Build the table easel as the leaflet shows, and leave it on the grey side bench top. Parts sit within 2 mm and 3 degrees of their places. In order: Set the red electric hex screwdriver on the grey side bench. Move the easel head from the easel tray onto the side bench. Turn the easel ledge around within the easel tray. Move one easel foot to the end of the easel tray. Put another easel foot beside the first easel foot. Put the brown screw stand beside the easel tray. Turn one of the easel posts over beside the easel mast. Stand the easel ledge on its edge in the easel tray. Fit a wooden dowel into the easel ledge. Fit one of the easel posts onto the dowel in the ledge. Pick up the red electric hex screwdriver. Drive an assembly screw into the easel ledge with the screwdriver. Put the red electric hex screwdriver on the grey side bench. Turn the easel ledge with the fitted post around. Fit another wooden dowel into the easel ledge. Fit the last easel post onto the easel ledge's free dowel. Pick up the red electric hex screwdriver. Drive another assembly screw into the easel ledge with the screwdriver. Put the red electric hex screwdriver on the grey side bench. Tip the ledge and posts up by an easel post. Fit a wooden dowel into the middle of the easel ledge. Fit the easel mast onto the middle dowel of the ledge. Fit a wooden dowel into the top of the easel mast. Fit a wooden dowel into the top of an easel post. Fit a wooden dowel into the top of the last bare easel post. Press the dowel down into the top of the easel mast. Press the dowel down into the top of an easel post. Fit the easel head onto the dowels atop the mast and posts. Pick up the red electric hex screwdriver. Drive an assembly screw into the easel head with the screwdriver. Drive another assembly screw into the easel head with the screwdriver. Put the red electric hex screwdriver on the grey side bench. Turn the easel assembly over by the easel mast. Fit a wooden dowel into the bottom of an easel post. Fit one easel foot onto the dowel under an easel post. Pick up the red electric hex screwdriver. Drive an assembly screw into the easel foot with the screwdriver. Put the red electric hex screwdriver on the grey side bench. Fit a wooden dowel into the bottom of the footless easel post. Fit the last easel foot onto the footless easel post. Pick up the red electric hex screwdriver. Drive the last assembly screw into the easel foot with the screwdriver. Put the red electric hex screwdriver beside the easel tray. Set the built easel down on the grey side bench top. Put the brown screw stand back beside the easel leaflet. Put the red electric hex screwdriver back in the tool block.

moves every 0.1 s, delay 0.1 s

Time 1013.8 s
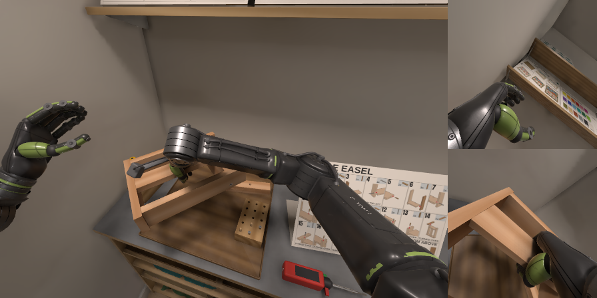C538 R467603343516598509445501584000t516538619i518552621m505544619r488549619l472564608e548576319 L426545329591481537541555427060t515491625i521416625m504415625r488415622l473413609e387611231 E487538

R502498495509489489500i502486494
R501498495510489489500
R501498495510489489500i499490496
R501498496510489490500i496499501l501497500
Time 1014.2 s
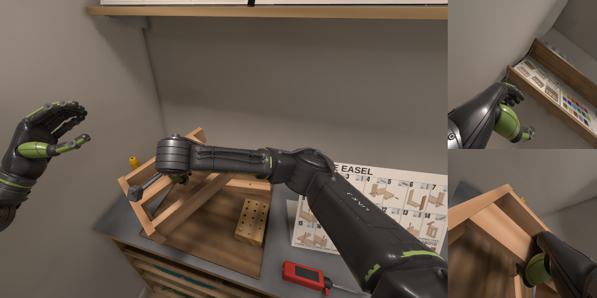C538 R468604343529592527432501573000t516537619i525551621m505544619r488550619l473566608e546572320 L426545329591481537541555427060t515491625i521416625m504415625r488415622l473413609e387611231 E487538

R501499497510489490500i496497500
R501499497511489491500t499525490i498488495
R501499497511489491500i498482492
R501500498511489492500
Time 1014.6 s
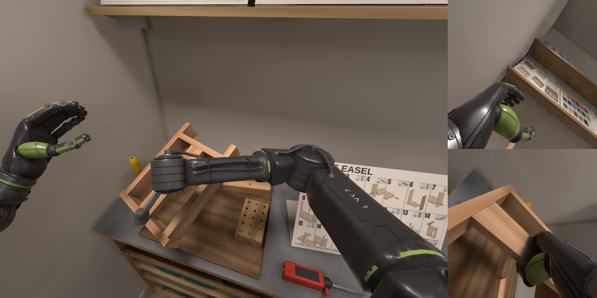C538 R468605343536581546421501561000t516538619i522553622m505544619r488550619l472566608e546570320 L426545329591481537541555427060t515491625i521416625m504415625r488415622l473413609e387611231 E487538

R501500498512488492500i498490497m500499500
R501500499513489493500i497493498e501493501
R500500499513489494500
R500500499512489494500i499488495m500499499r500499500l502497499
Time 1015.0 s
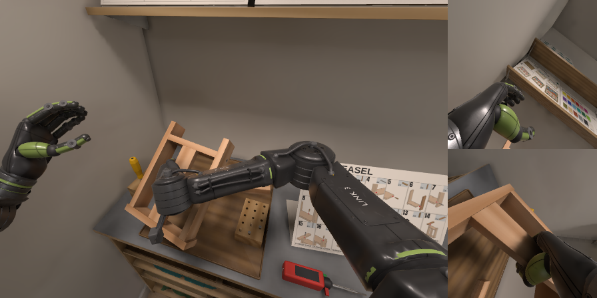C538 R468606344535566567411500546000t516538619i521554622m505544620r488550619l472566608e547568321 L426545329591481537541555427060t515491625i521416625m504415625r488415622l473413609e388611231 E487538

R500501499513489494500
R500501500513488495500
R500502500513488496500i498490497m500498499l501498500
R499502501514489496500
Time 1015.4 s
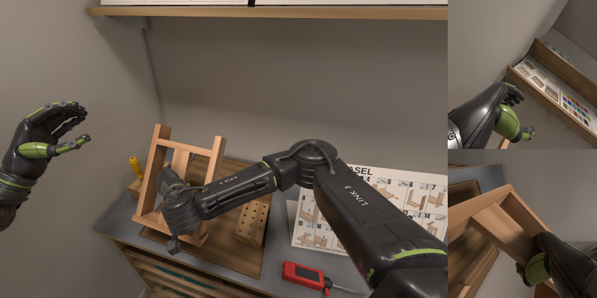C538 R467607345526547584405500530000t516538619i522553622m505543619r488550620l473566608e549568321 L426545329591481537541555427060t515491625i521416625m504415625r488415622l473413609e388611231 E487538

R499503501514489497500e504500500
R499502501514489498500i499487495
R499502502514489498500
R499504502514488498500i500486494m501498498
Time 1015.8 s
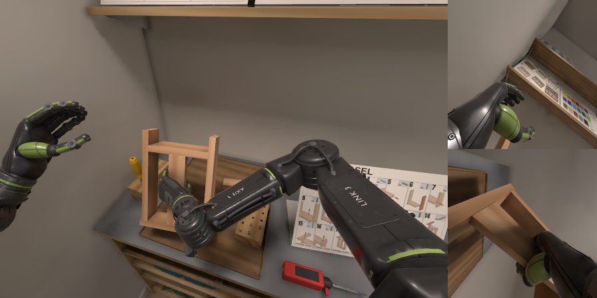C538 R465609347513526596401500514000t516538619i520554622m504543619r488550620l473566608e551569321 L426545329591481537541555427060t515491625i521416625m504415625r488415622l473413609e387611231 E487538

R499505503514488499500e506503499
R499506503514489500500i499488496m500497498e504504499
R499507503514489501500i498491497m499501501e503505499
R499509503514488501500
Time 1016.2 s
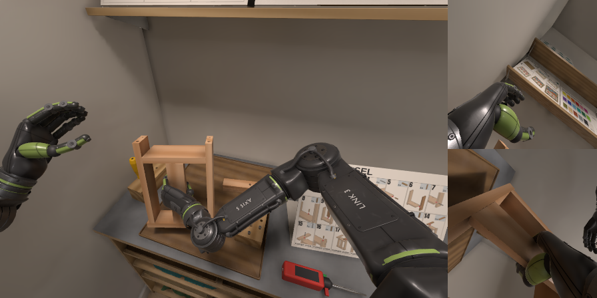C538 R464612349497504600400499497000t517538619i521554622m506543619r488550620l473566608e553571321 L426545329591481537541555427060t515491625i521416625m504415625r488415622l473413609e387611231 E487538

R499509503514489501500i499487495m499500501l501498500
R499509502512490501500t499525490m500498499
R499507501509492501500e504512497
R500504501505495501500e506514496
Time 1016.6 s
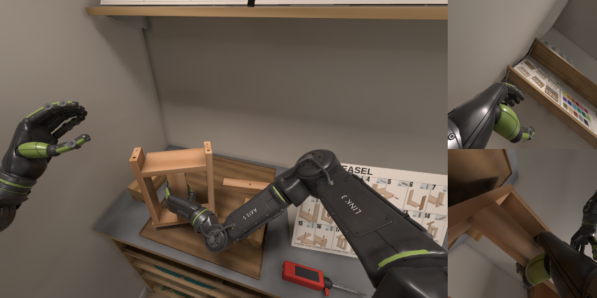C538 R462617350482486597402500482000t517538619i520553622m505543619r488550620l473566608e555576319 L426545329591481537541555427060t515491625i521416625m504415625r488415622l473413609e387611231 E487538

R501500500503497500500e505509497
R501497499
Rm500498498
hold
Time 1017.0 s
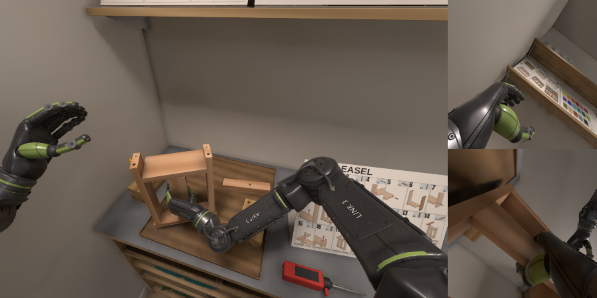C538 R462618350480482596402501480000t517538619i520553622m505543619r488550620l473566608e556579318 L426545329591481537541555427060t515491625i521416625m504415625r488415622l473413609e388611231 E487538

Rm499500501
hold
Rm500499500
Rm500498498
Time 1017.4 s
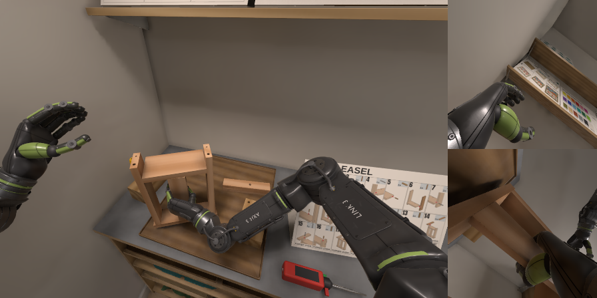C538 R462618350480483596402501480000t517538619i520553622m505543620r488550620l473566608e556579318 L426545329591481537541555427060t515491625i521416625m504415625r488415622l473413609e388611231 E487538

hold
hold
hold
hold
R502496500m501498499r499500500l500498500
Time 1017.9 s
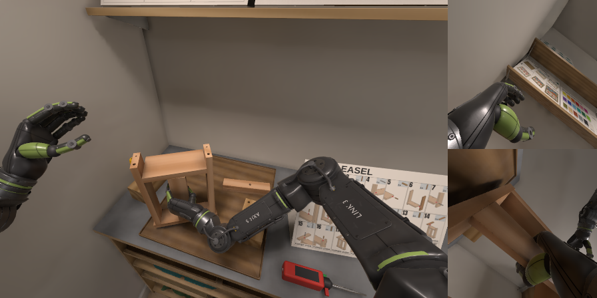C538 R462617350480483596402500480000t517538619i520553622m504542618r488550620l473566608e556579318 L426545329591481537541555427060t515491625i521416625m504415625r488415622l473413609e388611231 E487538

hold
hold
Rt500526489m499501501l501497500
hold
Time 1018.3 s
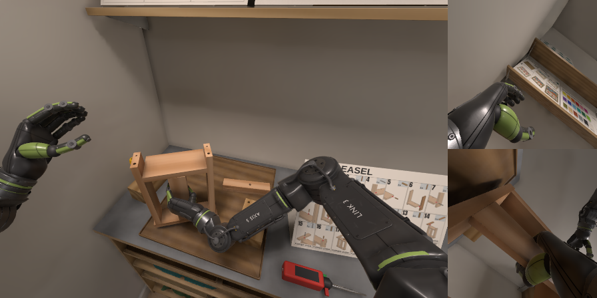C538 R462617350480483596402500480000t517538619i520553622m506543619r487551620l472566608e557579319 L426545329591481537541555427060t515491625i521416625m504415625r488415622l473413609e388611231 E487538

R501499499498500500500
R500501500t499525490m500498499
R500502500498499499500
R500502500498499499500
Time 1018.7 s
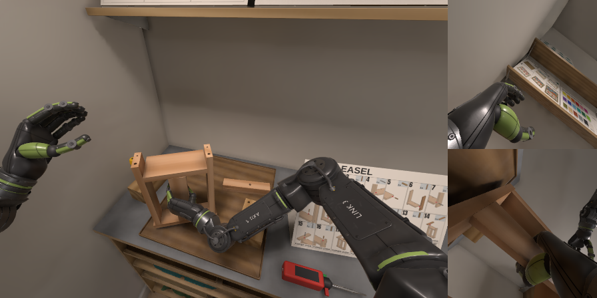C538 R462619351479484597402500479000t517538619i520553622m505542619r487551620l472566608e556579318 L426545329591481537541555427060t515491625i521416625m504415625r488415622l473413609e388611231 E487538

R501502501498499499500
R500502500498500499500
R501502500m500498498r500499501
R501502499
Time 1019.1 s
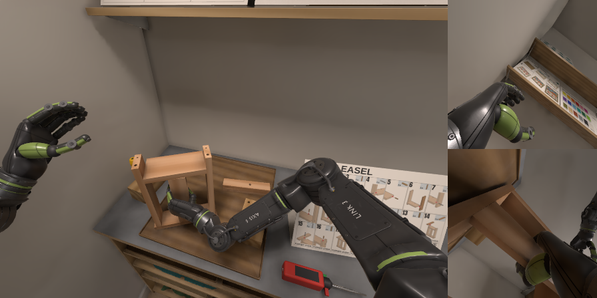C538 R461621351479486597402501479000t517538619i520553622m505542619r487551620l472566608e556580318 L426545329591481537541555427060t515491625i521416625m504415625r488415622l473413609e388611231 E487538

R501502499499499500500
R501503499r500502501
R501503499
R501503499
